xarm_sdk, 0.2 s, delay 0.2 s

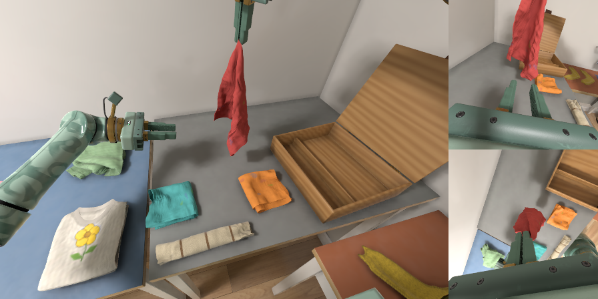R 608 -170 395, 18 -1 -98, -76 -64 -13, 2. L 594 29 172, 0 -97 -24, -100 0 0, 26. Base. Head -14 46. Camera 175 -20 502, 68 -17 -72, -25 -97 0
right.set_servo_cartesian([607.6, -170.3, 394.6, -172.5, -6.9, -51.0])
right.set_gripper_position(14)
left.set_servo_cartesian([593.8, 29.0, 172.1, 179.2, -75.8, -88.9])
left.set_gripper_position(202)
base.move(0.0, 0.0, 0.0)
head.move(-14.4, 45.7)

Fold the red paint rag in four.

right.set_servo_cartesian([607.6, -170.3, 394.6, -172.5, -6.9, -51.1])
right.set_gripper_position(15)
base.move(-0.1, 0.1, 0.0)
head.move(-14.2, 45.8)
